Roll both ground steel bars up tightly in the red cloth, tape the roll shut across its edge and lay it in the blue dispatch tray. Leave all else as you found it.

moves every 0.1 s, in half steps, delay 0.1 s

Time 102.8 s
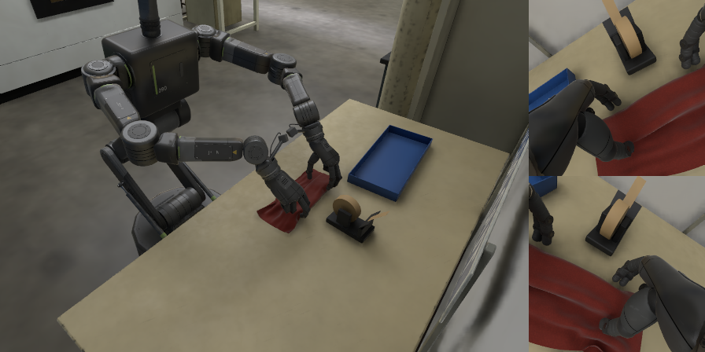C540 R519686440511598513577500436062t515508624i523585626m507585625r490540566l478539560e415633448 L543686470489598487423500563061t515491624i523415626m506415625r490459566l479461560e514633570

R499524501t500505500i500498499m500496500 L499522499t500496500i500503500m500504500
Rt500506500i500497499m500495500 L499510499t500495500i500504500m500505500
Ri500496500m499495501 Lt500495500i500504500m500505500
R499504501t500504500i500495500m499495500 L497504503500500500500t500496500i500505500m500505500
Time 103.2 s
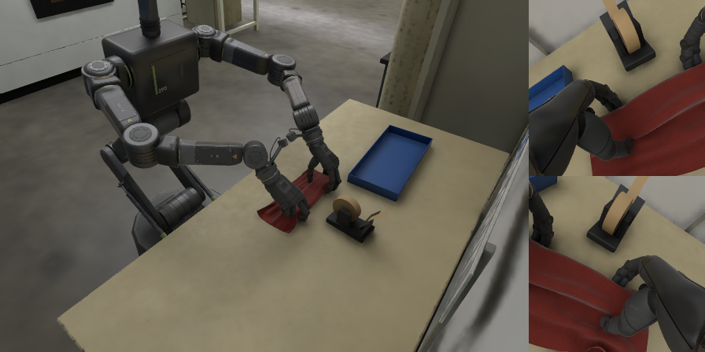C540 R519689440512598513577499436054t515513624i523582625m507583625r490540566l478539560e415634449 L543689469489598486423500563053t515487624i523419626m507418625r490459566l479461560e514634569

Rt500504500i500495500m499495500 Lt500496500i500505500m500505500
Rt500504500i500495500m500495500 L499504501500500500500t500496500i500505500m500505500
R497502500500500500500t500504500i500495500 Li500505500
Rt500504500i500496500m500496500 Lt500496500i500506500m500505501
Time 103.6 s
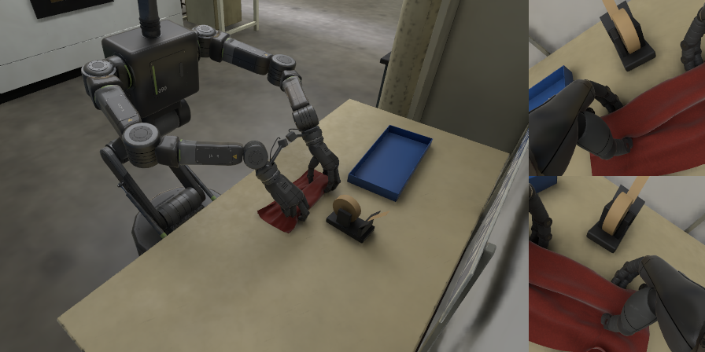C540 R519689440512598513577499436046t515516624i523575625m507579625r490540566l478539560e415635449 L543689469490598486423501564046t515485624i523425626m507422625r490459566l479461560e514634570

Rt500504500i500496500m500496500 Lt500496500i500506500
Rt500505500i500495500m500495500 L497502503500500500500t500495500i500506500m499505500
Lt500499500i500507500m499506500
Rt500501500i500494500m500496501 L496502501i500508499
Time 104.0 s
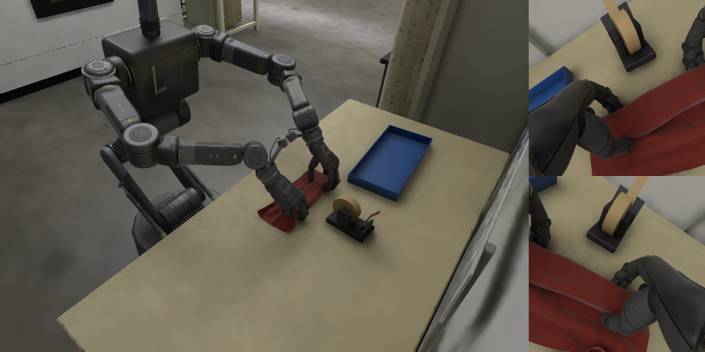C540 R519689440512598513577499436044t515515625i524574626m507575625r490540566l478539560e415635449 L543689469490598485423502563045t515486625i524427626m506425626r490459566l479461560e514634570

R499500501m500496501 Li500503499m500506500
Ri500493499m500495500 Lt499498500m500506500
Ri500492500m499494500
Lm500506500
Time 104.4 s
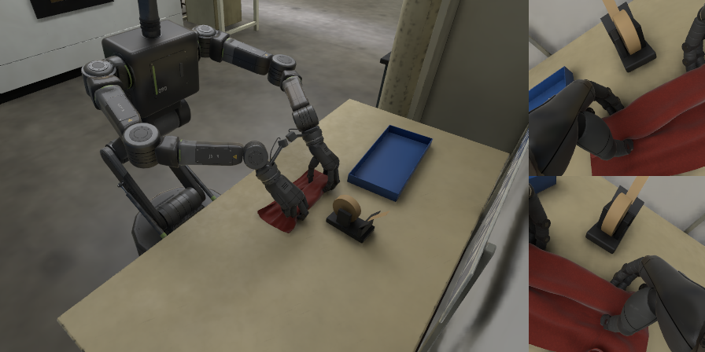C540 R520689440512598512577498436044t515513625i524571626m507572626r490540566l478539560e415634449 L543688469491598485423502563045t515488625i524429626m506427626r490459566l479461560e514634570

Rt500502500i499498499m500494500 Lm500507499
Rm500494500 L497502503i500502500m500503499
Rm500493500 Lt501485498i499507498m499507497r500500499l500500498
Rt500505499i500496499m500497498 Lt502474495i498513497m499512496r500500497
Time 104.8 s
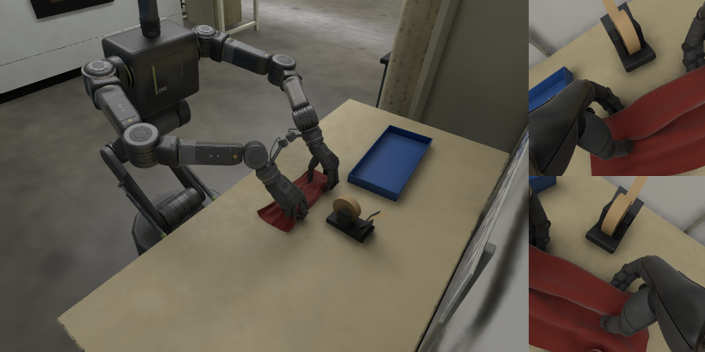C540 R520688439513598512577498436044t515511625i524570625m507570627r490540566l478539560e415634449 L543689469490598485423502564043t515488625i524429626m507429625r490459566l479461559e514634570

Rt501517498i499491499m499492497r500500498l501501498 Lt503467493i498516496m499515495l500500497
Rt501528495i499486497m499487495r500500497 Lr500500497
Rt502533493i498483495m499485494r500500497l501501497 Lr500500497l501499498
Rm499484494r500500497 Lt503467492m499515495r500500497l501499498
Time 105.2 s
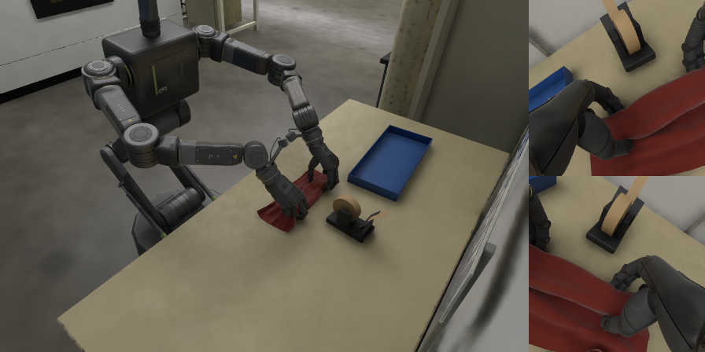C540 R520689440512598513577498436043t515512625i524570626m506570626r490540563l479540557e415634449 L543689469490598485423502564043t515487625i524430626m506429625r490459562l479460556e514634570

Rt502534492i498482495r500500497l500500498 Lt503466491i498517495m499516494r500500497l501499498
R496502504497500500500t503541488i497479493m499480492r500500497l500500498 L497502503501500499500t504459488i498521494m499520493r500500497l500500498
R496502504492500497500t503542488i497478493r500500497l500500498 L497502503503500494500t504458487m499520492l500500498
R496502504492500497500i497477493m499479492r500501497l500501498 L497502503503500494500t504457487i497522493m499521492r500499497l500500498
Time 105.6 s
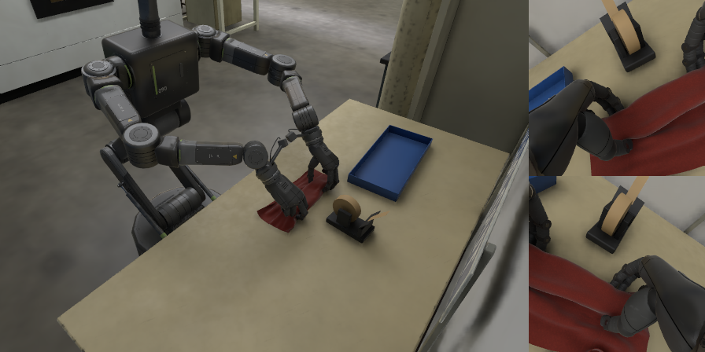C540 R519689440513599510577497436042t515513624i523570626m506570626r490540560l479540554e415635449 L543689469491599486423502564042t515487625i524430626m506429625r490459559l479460553e514634570

Rt504543487l500501498 L497502503i497523493m499522492l500499498
Ri498475492m499477491r500501498l500501498 Lt504456486
Rt504543487r500501498l500501498 Lr499499499l500499499
Ri497475492 Li497524493m499523491
Rt503544486i496475492r500501499 Lr499498499
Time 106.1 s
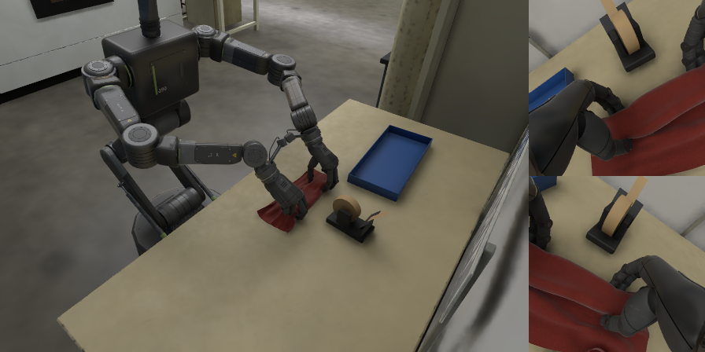C540 R519688440513599509577495436042t515513625i525570626m506570626r490542556l478542551e414635448 L543688469493599486423503564042t515487625i524430626m507429626r490458556l478458551e514634570

Rm499477491r499502499
Lt504455486r500499500
hold
Ri496474492m499476490 Lm498523491
L497502503i497524492
R497500503t504545486 L497500503
Ri496474491 L497498503
R497498503 L499496501i496524492
R497494503m498475490 L499494501t504454485m500524490
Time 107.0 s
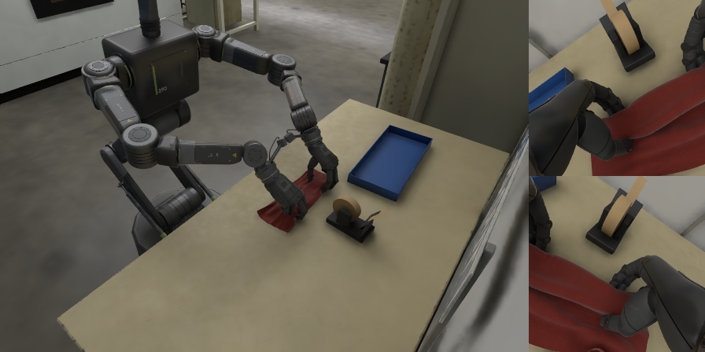C540 R519688440514599509577495436042t515513625i524569627m507570626r489543556l478542551e414635448 L543688469493599487423503564042t514487625i524430626m506430626r490457556l478458551e514634570

R497492503 L499490501t504458487i497523493m500522491
R499488501t503541488i497476492m499478491 L499488501t504457487
R497486500t503539490i498478493m501479492 L499484501t504458488m498521492
R497482500t503543488i497476492m501478491 L497482503t504454485i496524492m498523490
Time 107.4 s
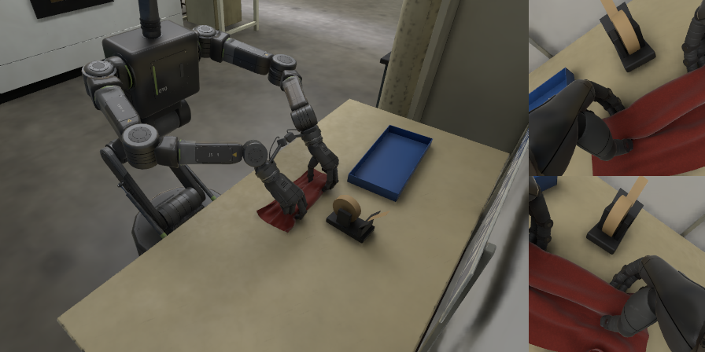C540 R519688440513599509577495436042t515512625i524569627m506569626r489543556l478542551e414634448 L543688469493599487423503564042t515487625i525431626m507430626r490457556l478458551e514633570

R497482503t504547485i496474491m500476490 L497482503t504453485m498524491
R499486501 Li497525492
R499492501m498476490 L499492501
L499492501m498524490
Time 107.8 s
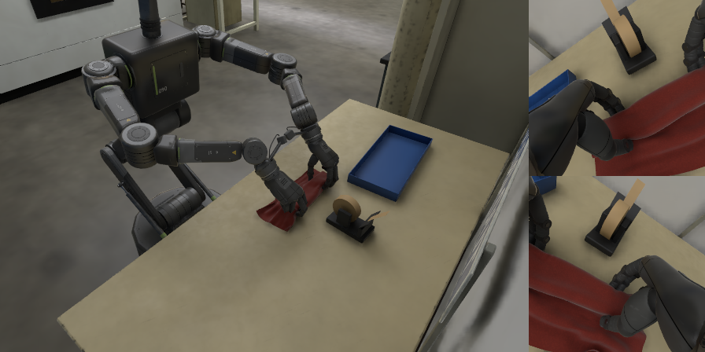C540 R519686440513599509577495436042t515512625i524568626m508569626r489543556l478542551e414633448 L543686469493599487423503564042t515488625i525431626m508431627r490457556l478458551e514633570

Ri497474491
Rt504548485 Lt504452485i495525492m498525490
Lt504452484
Ri495474491m497475490 Lt504451484
Rm497475489 Li496526491
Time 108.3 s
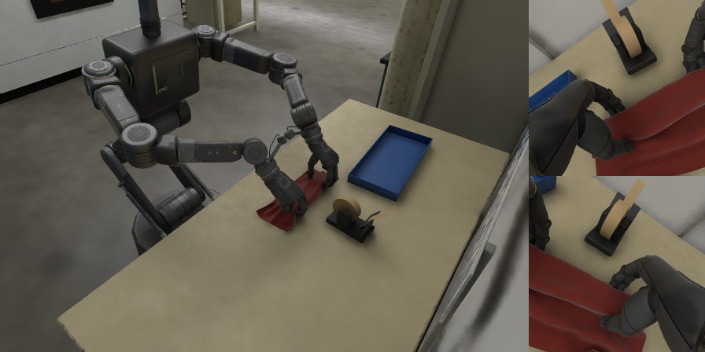C540 R519686440514599509577495436042t515511625i526568627m508568627r489543556l478542551e414633448 L543686469493599487423503564042t515488625i525432627m508431627r490457556l478458551e514632570

R497492503 L497494503
R497486500501500504500t505549484i496473490 L499488501503500503500
R497480500504500507500 L499480501506500506500m496525489
R499476499506500508500 L499476501507500507500
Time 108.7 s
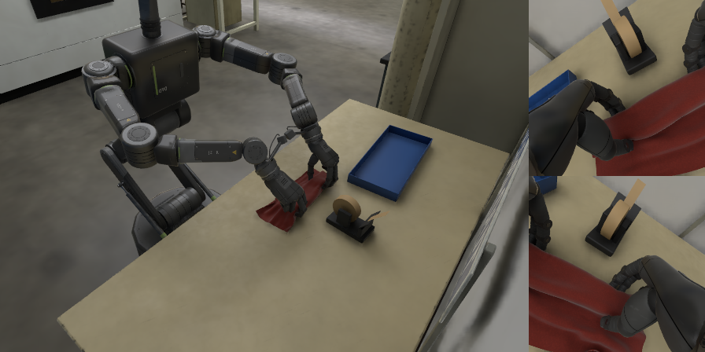C540 R519685440512599509577497436042t515511625i524568627m505568627r489543556l478542551e415632448 L543685469492599488423501563042t515488625i525432627m509431627r490457556l478458551e514632569

R497474500509500508500 L499476501507502510500
R497472500509500508500 L499476501507502510500
R499472501507500510500e518478513 L500476503507500510500
R499476501506500508500e518480513 L497476503507500507500
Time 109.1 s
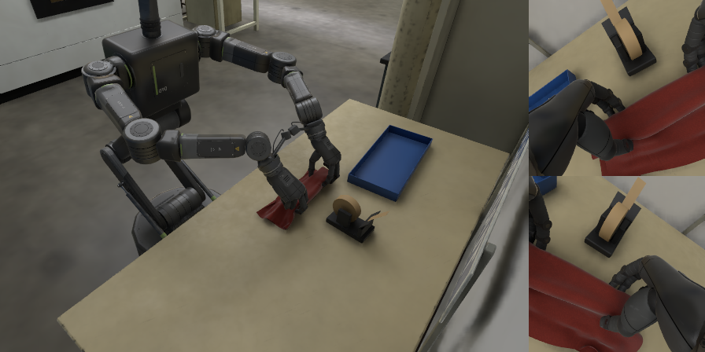C540 R519681440506599515577505436042t515511625i525567627m505568627r489543556l478542551e418629450 L543681469485599493423493564040t515488625i525432627m504433626r490457556l478458551e513629566

R499474501506500508500e518482513 L499476501507500507500
R497476500507500507500e520488514 L499476501509500508500
R497476500507500507500e523486514 L499476501509500508500
R497474500506500508500 L499474501507500510500
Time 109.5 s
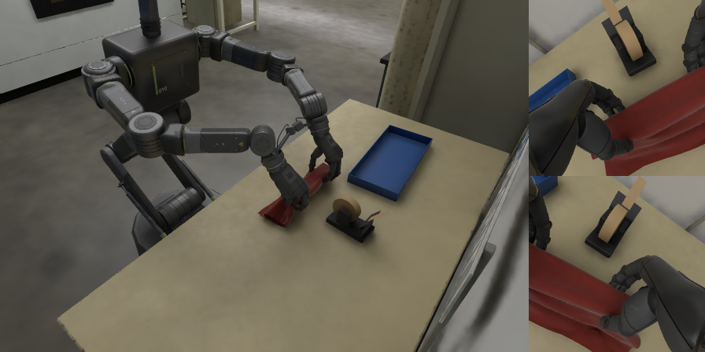C540 R519677440500598519576512437042t515511625i525567627m505568627r489543556l478542551e421626452 L543677469480598498424486563040t515488625i525432627m504433626r490457556l478458551e511626562

R499476501506498508500 L499478504507500510500
R499476501506500508500 L497476503506500508500
R499478501506500506500 L497480503506500506500
L497486503
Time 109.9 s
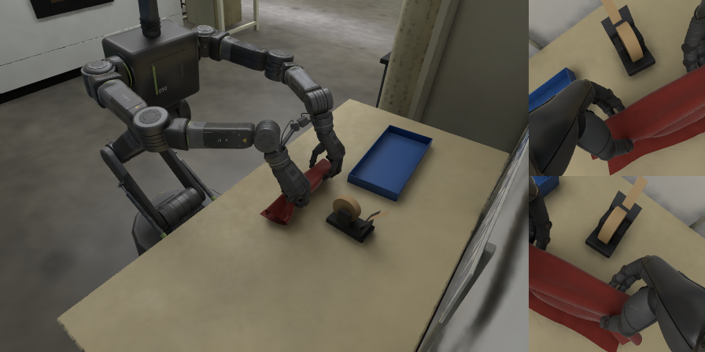C540 R519674440494597524575520437042t515511625i525567627m505568627r489543556l478542551e424623455 L543674469474597502425479562040t514488625i525432627m504433626r490457556l478458551e510624559

R496492501
R496496501500500500500
hold
R497494503
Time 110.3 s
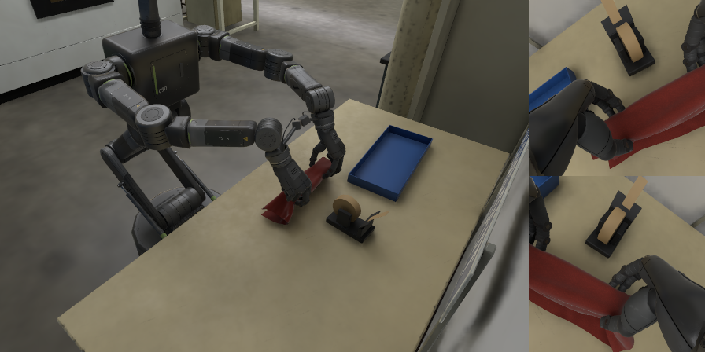C540 R519673440493597525575521438042t515511625i525567627m505568627r489543556l478542551e425623455 L543673469474596503425478562040t515488625i525432627m504433626r490457556l478458551e509623558

hold
L497494503
hold
R496492501 L496492504
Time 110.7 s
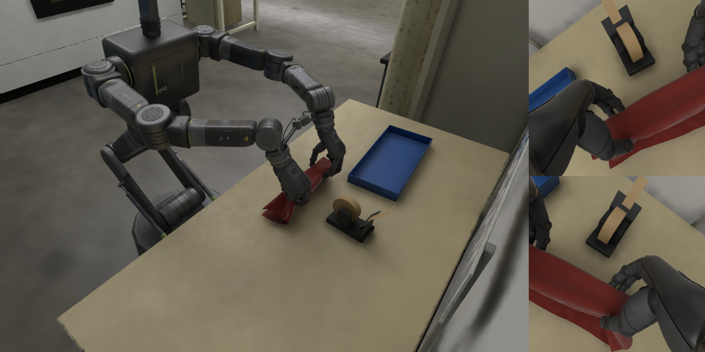C540 R519673440493597525575521438042t515511625i525567627m505568627r489543556l478542551e425623455 L543673469474596503425478562040t514488625i525432627m504433626r490457556l478458551e509623558

hold
hold
L497494503501500501500
hold
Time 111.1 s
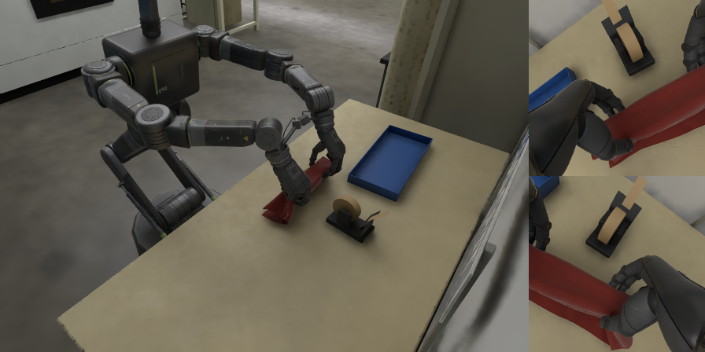C540 R519673440493597525575521438042t515511625i525567627m505568627r489543556l478542551e425623455 L543673469474596503425478562040t515488625i525432627m504433626r490457556l478458551e509623558

hold
hold
R499498501499500499500 L500498503499500499500
R501502499497500497500 L501502501497500497500
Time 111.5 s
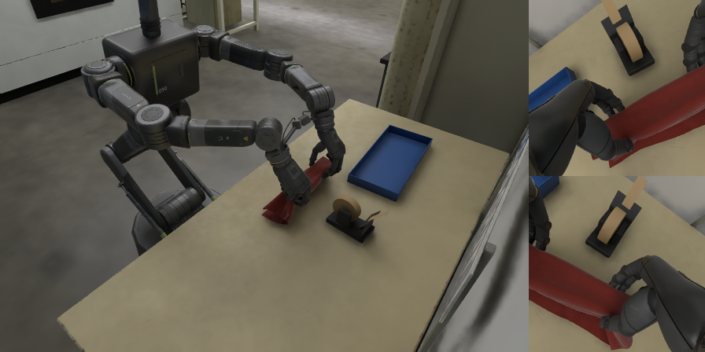C540 R519673440494597525575521438042t515511625i525567627m505568627r489543556l478542551e425623455 L543673469474596503425478562040t515488625i525432627m504433626r490457556l478458551e509623558

R503506497496500496500 L503506500497500497500
R503504497496500496500 L503506497497500497500
R499502499 L500502500
R496498501 L497500503
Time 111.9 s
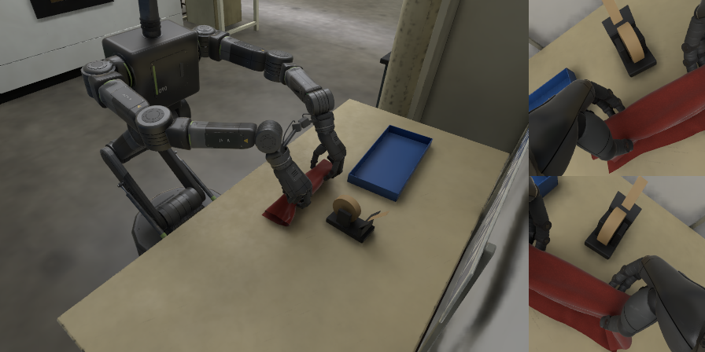C540 R520675439495597523576518437042t515511625i525567627m505568627r489543556l478542551e424624455 L544675469476597501424480562040t515488625i525432627m504433626r490457556l478458551e509625559

R490498507499500496500 L490498510499502499500
R484500513497500494500 L483502514497500497500
R477504517494500494500 L479504518496500496500
R476504518494500494500 L476506521496500493500e517504537
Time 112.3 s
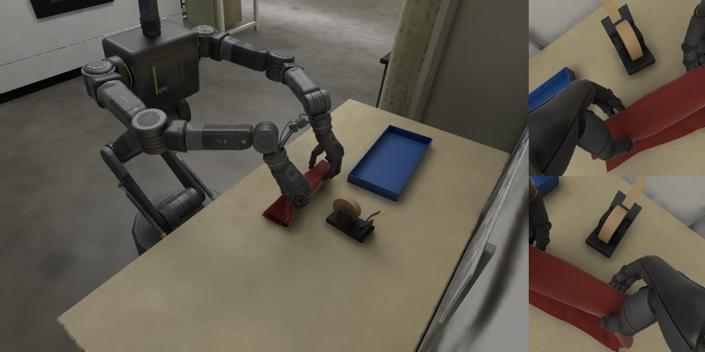C540 R518676441498598521576515437042t515511625i525567627m505568627r489543556l478542551e420626451 L542677470478597499424483563040t515488625i525432627m504433626r490457556l478458551e512626563

R475508520494500492500 L476508521494500492500
R475510520494500492500 L475510520493500493500
R473516518493500490500 L475514520493502493500
R475516520493498490500 L475516520493502493500
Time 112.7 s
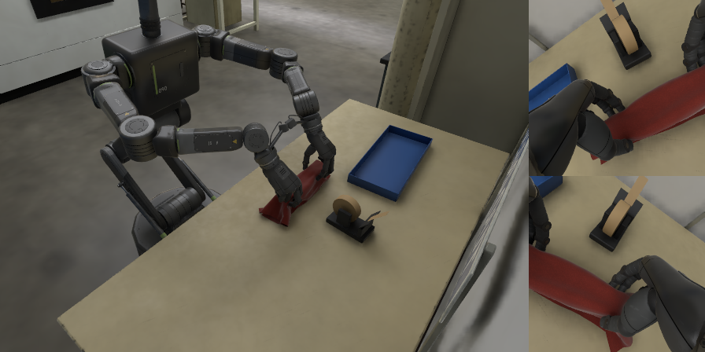C540 R514679444504599516577508436042t515511625i525567627m505568627r489543556l478542551e413628446 L537680474483598494423491563040t515488625i525432627m504433626r490457556l478458551e515628572

R475516520493498490500 L476516521494500492500
R475514520493500490500e474510486 L476516521493500490500
R476516518490500490500e476510487 L477516520493500490500
R477514517490500490500e479512490 L479516518491500489500
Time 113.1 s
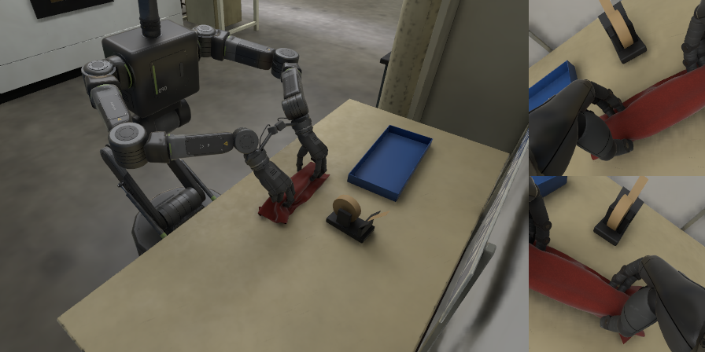C540 R509684448510599511577499436042t515511625i525567627m505567627r489543556l478542551e407631443 L533684477490599489423499564040t515488625i525432627m504433626r490457556l478458551e517631578

R482512516491500489500t504550484e480514492 L483512517491500489500
R483508511493500490500 L483508514493500490500t505450484
R487504510494500492500m500475489 L487504510494500494500
R492500506496500496500 L492500506496502496500
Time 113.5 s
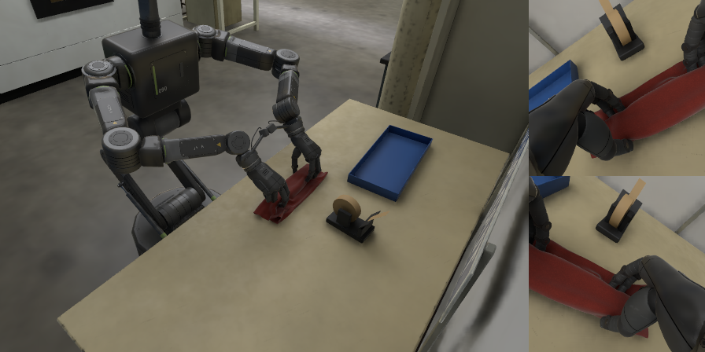C540 R507687450517598505577490436042t515511625i525567627m506567627r489543556l478542551e403634442 L530687480496599484423508563040t515488625i525432627m504434626r490457556l478458551e518634583

hold
hold
hold
hold
hold
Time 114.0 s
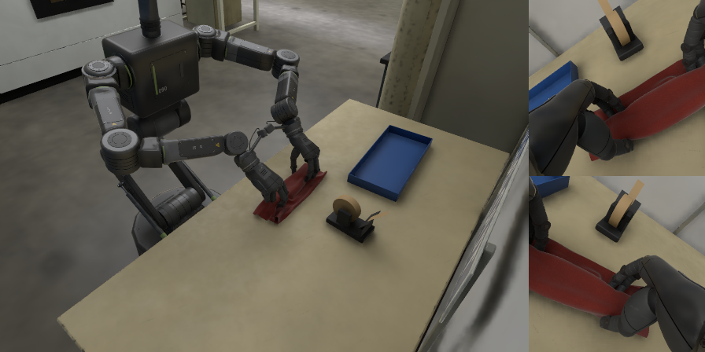C540 R507687450518598505576489436041t515511625i526567627m507567627r489543556l478542551e403634442 L530687480497598483423509564040t515488625i525432627m504434626r490457556l478458551e518635584

R499494501 L500496500
hold
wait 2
R507494496 L507494493e499494490
R516494487 L516494487e497492483
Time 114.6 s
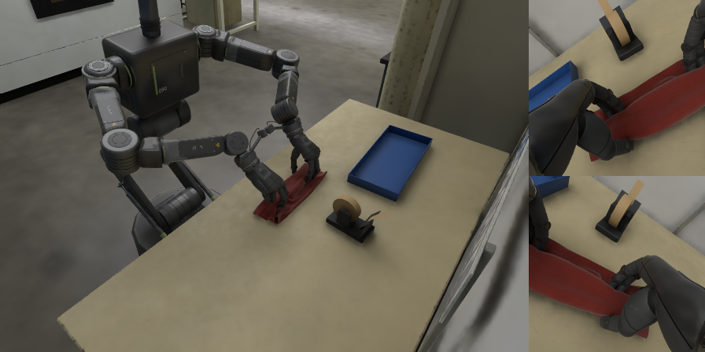C540 R507687450518598505576489436041t515511625i526567627m507567627r489543556l478542551e403634442 L530687480497598483423509564040t515488625i525432627m504434626r490457556l478458551e518634583

R523494483 L523494480e494494477
R523494480 L523496480e494498475
R524494482499498499500 L523496480e494498475
R524494482 L523494480e494498475
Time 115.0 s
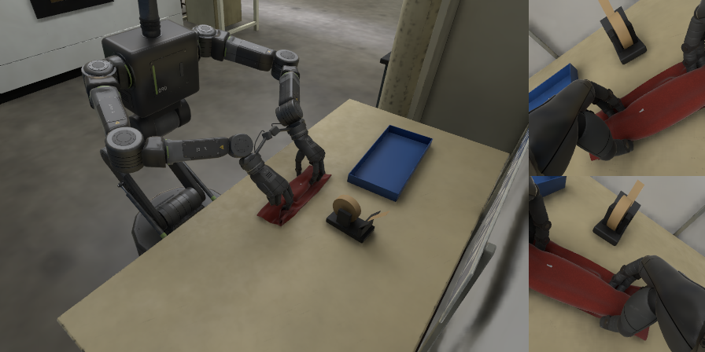C540 R511687446517598505576489436041t515511625i526567627m507567627r489543556l478542551e407634444 L535687476497599483423509564040t515488625i525432627m504434626r490457556l478458551e517634579

R525492480 L525494480e493498473
R524492482 L525494480e491498472
R523494480 L523494480
R523494480 L523494480
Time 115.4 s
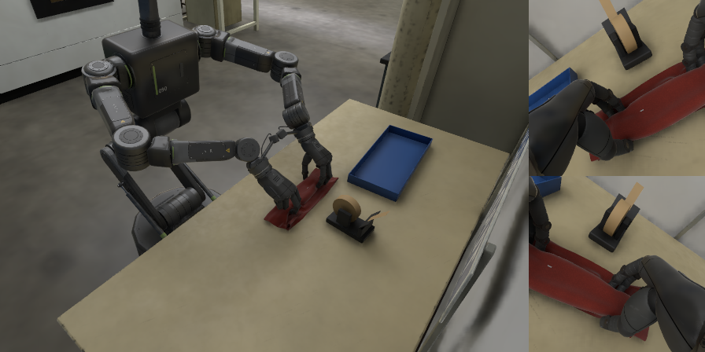C540 R517687442518598504577489437041t515511625i526567627m507567627r489543556l478542551e411633446 L541687471497599483423509564040t515488625i525432627m504434626r490457556l478458551e516633574

R523494480 L523494480
R523494483 L524494482500498497500
R521494482 L521494482
R518494484 L521494484
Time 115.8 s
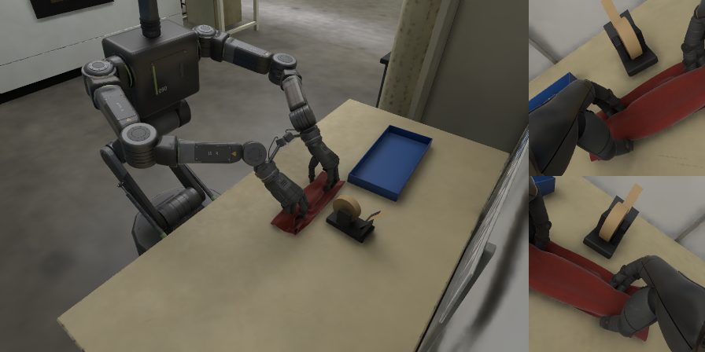C540 R522687438518598505577489437041t515511625i526567627m507567627r489543556l478542551e415633449 L546687467498599483423509563040t515488625i525432627m504434626r490457556l478458551e513633569

R510494490 L511494491
hold
hold
hold
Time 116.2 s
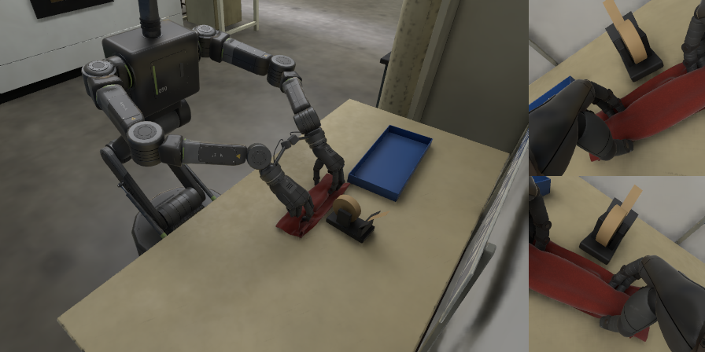C540 R524687436518598504577489437041t515511625i526567627m507567627r489543556l478542551e417633450 L548687465498599483423509563040t515488625i525432627m504434626r490457556l478458551e513633567

hold
hold
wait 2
R486494509 L487496510
R476494518 L477496517
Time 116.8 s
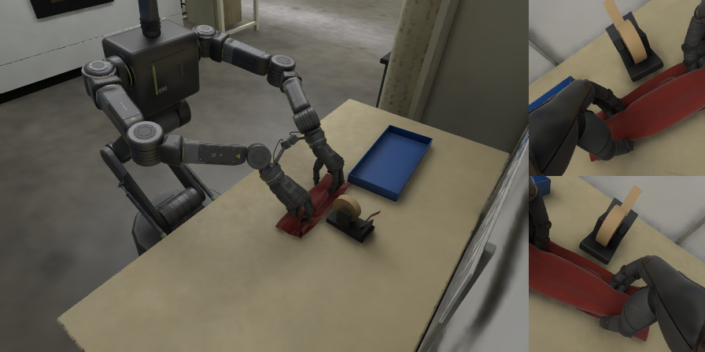C540 R524687436518598504577489437041t515511625i526567627m507567627r489543556l478542551e416633450 L547687466498598483423510563040t515488625i525432627m504434626r490457556l478458551e513633568

R466494526 L469496526
R465494530e474496483 L466494531500500500500
R462494530e473496482 L463494531
R463494531e476498485 L465494530e511496528
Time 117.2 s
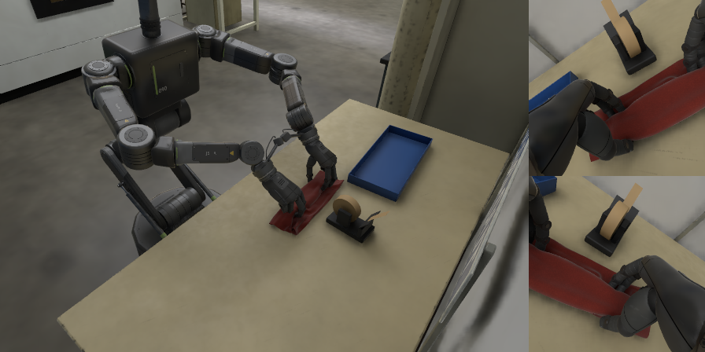C540 R517687441518598504577488437041t515511625i526567627m507567627r489543556l478542551e410633446 L541687471498598482423510563040t515488625i525432627m504434626r490457556l478458551e515634574

R463494528e476502485 L465496530e510496527
R463494528501498501500e476502487 L465494530e509498525
R463494528e477502489 L465494530e506502525
R463496531e477502489 L465496530e506502525
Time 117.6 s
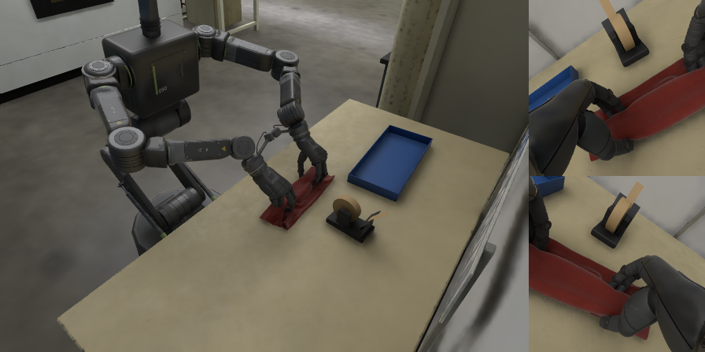C540 R510687447518598505577489437041t516511625i526567627m507567627r489543556l478542551e405634443 L534687476498598483423510563040t515488625i525432627m504434626r490457556l478458551e517634580

R462494530e479500490 L465496530e506502523
R465496530e480502492 L465496530e506502523
R468494527e482502493 L468494527e503500520
R472496523e486502494 L473496524e503502517
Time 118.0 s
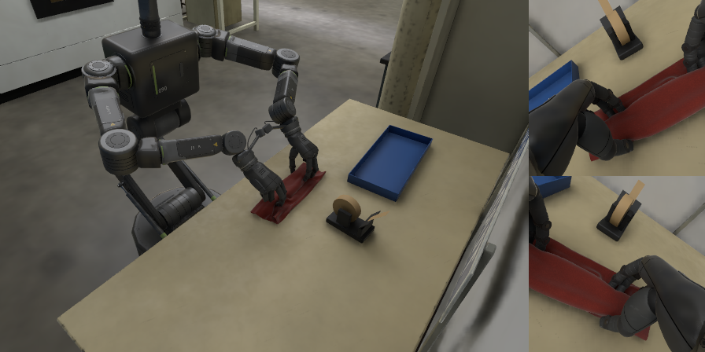C540 R504687453518598505577489437041t516511625i526567627m507567627r489543556l478542551e401634441 L528687482498598483423510563040t515488625i525432627m504434626r490457556l478458551e518634585

R480494514e492498497 L483496514e501500507
Re499498499
hold
hold
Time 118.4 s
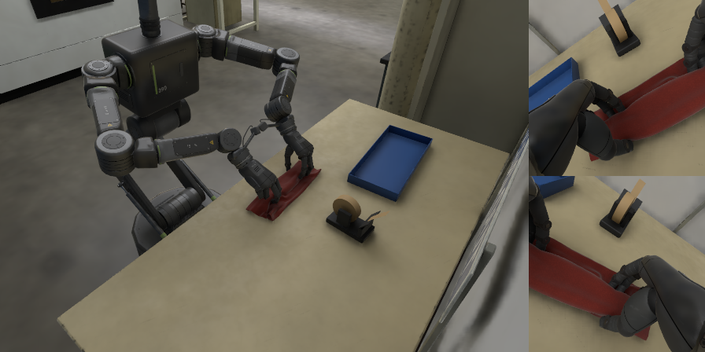C540 R502687454518598505577489437041t516511625i526567627m507567627r489543556l478542551e399634440 L526687484498598483423509563040t515488625i525432627m504434626r490457556l478458551e518634587

hold
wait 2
R499496501503500503500 L499496501503500503500
R500498500507500507500 L500498500507500507500
R500500500507498510500 L501500499507500510500
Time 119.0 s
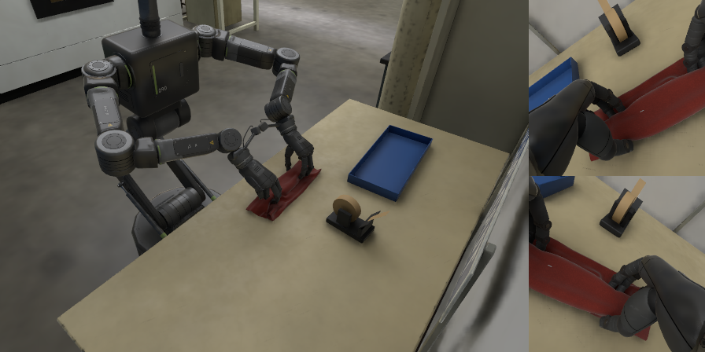C540 R502687454516598506577491437041t516511625i526567627m507567627r489543556l478542551e400634441 L526688484496599484423508563040t515488625i525432627m504434626r490457556l478458551e518634586

R500500500506498508500 L500502500506500508500
R500500500 L500500500504500504500
R501500499503500503500 L501500499
R507500493 L507500493
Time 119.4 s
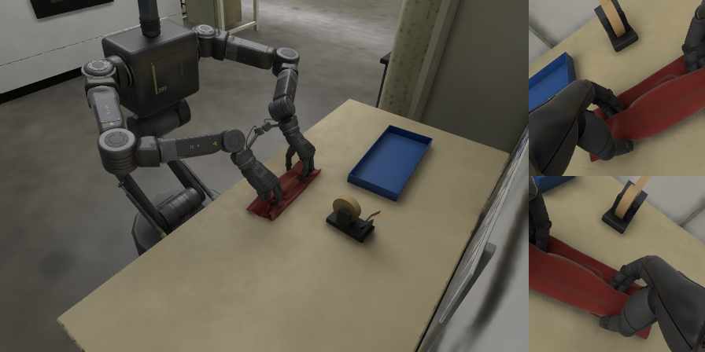C540 R502688454512599509577497437041t516511625i526567627m507567627r489543556l478542551e401634441 L526688483492599488423502564040t515489625i525432627m504434626r490457556l478458551e518633584

R513498487 L514500489
R517498486 L517500486
R517498486 L520500486
R517498486 L520500486
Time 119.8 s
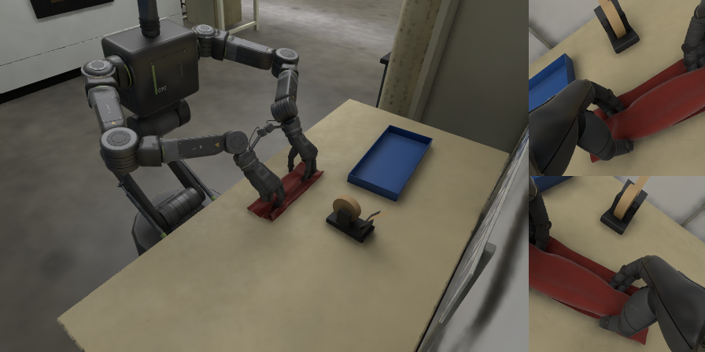C540 R505688452511599510577498436041t516511625i526567627m507567627r489543556l478542551e404634442 L529688481492599488423501564040t515489625i525432627m504434626r490457556l478458551e518633582

R518498484 L518500484
R518498484 L517500486
R516498487 L517498489
R510498493 L510498493
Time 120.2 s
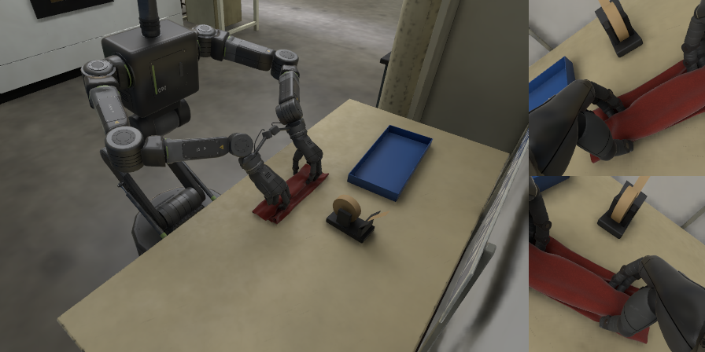C540 R509688449511599510577498436041t516511625i526567627m507567627r489543556l478542551e406634443 L532688478492599488423501564040t515489625i525433627m504434626r490457556l478458551e517633579

hold
L500500500
hold
hold
R497494503493500493500e491498494 L499494501494500492500
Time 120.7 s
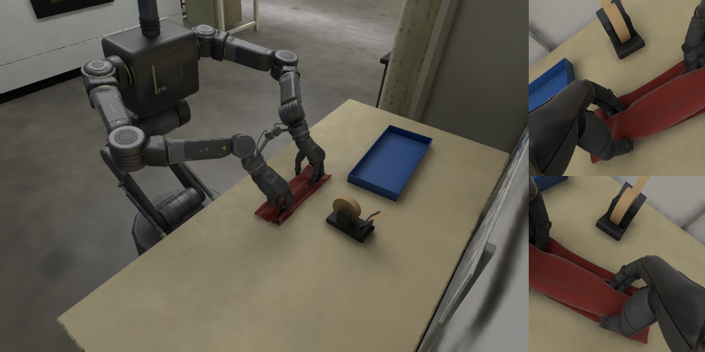C540 R509688448511599510577498436041t516511625i526567627m507567627r489543556l478542551e407634444 L533688477492599488423501564040t515489625i525433627m504434626r490457556l478458551e517633578

R496490501486500483500e483502492 L497490503487500484500e504502518
R494486503480498475500e474512489 L496486504480500475500e504508527
R494484503477498472500e472520492 L496484504476500470500e503516528
R493484504474500469500e475526494 L496486504474500469500e500526528
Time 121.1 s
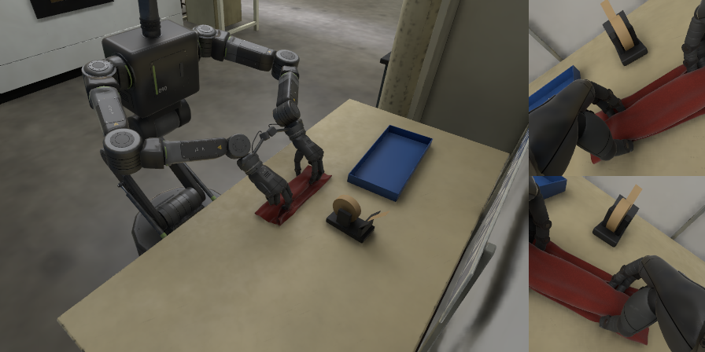C540 R510687448525597498576479438041t516511625i526567627m507567627r489543556l478542551e402636442 L534687477506597476424520562040t515489625i525432627m504434626r490457556l478458551e518635583

R494484503474500469500e477530497 L497484503474500469500e497530525
R497486503474500469500e479534501 L497486503474500469500e494534523
R499486501474498469500e482538504 L499488501474500469500e492538520
R499486501474498469500e484538507 L500488500476500470500e490538516
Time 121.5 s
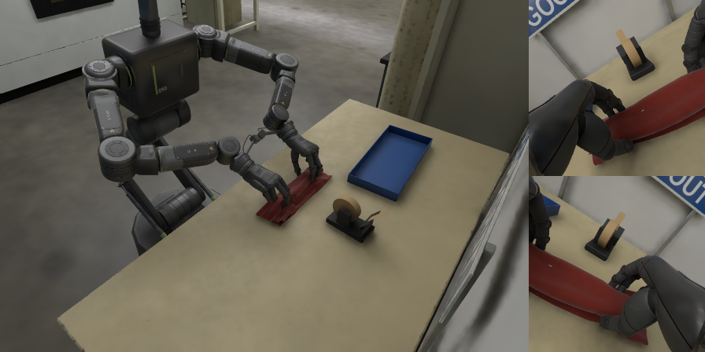C540 R510685447545587482568453444041t516511625i526567627m507567627r489543556l478542551e398642442 L534685477526588460431546556040t514489625i525433627m504434626r490457556l478458551e517642588

R500488500476500470500e489536509 L501488499477500472500e489538511
R503490497480500475500e494530509 L503490497480500475500e489532506
R507492493484498482500e500522508 L507492496484500482500m501522490
R510494490e506512508 L510494490491500489500
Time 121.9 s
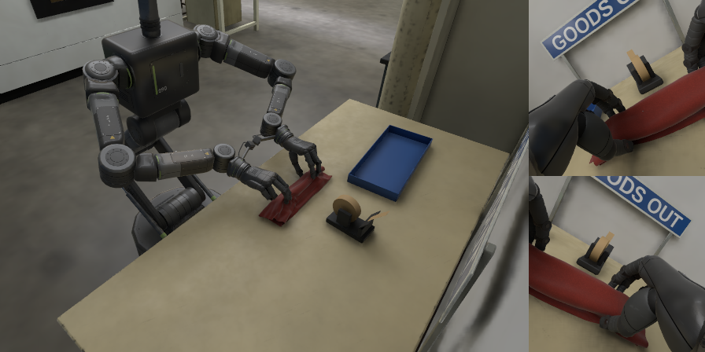C540 R512683446559576471559436451041t516510625i526567627m507566627r489543556l478542551e396648443 L535683476539576448440564549040t515489625i525433627m505434626r490457556l478458551e515648590

R514494489496500496500e511504506 L516494487
R516494487500500500500e516496504 L516494487500500500500t504449483i495525491
R516494487e517494503 L516494487503500503500
R514494489503498503500e514492503 L513494487504502504500
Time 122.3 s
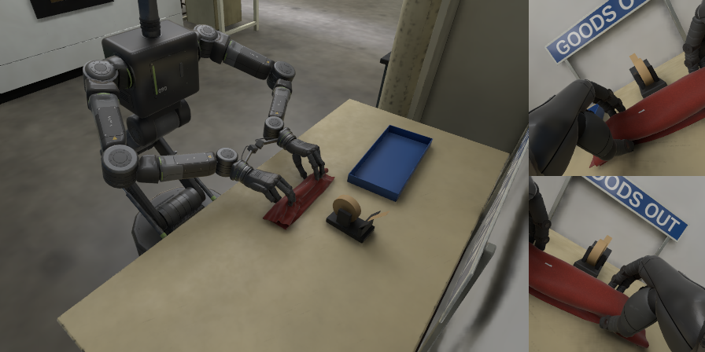C540 R515683443559575470558435452041t516510625i525566627m507566627r489543556l478542551e398648444 L539683473540575448441565548040t515489625i525433627m507434626r490457556l478458551e514648588

R510496493503500503500e513492501 L510496490504502504500
R504494499
hold
hold
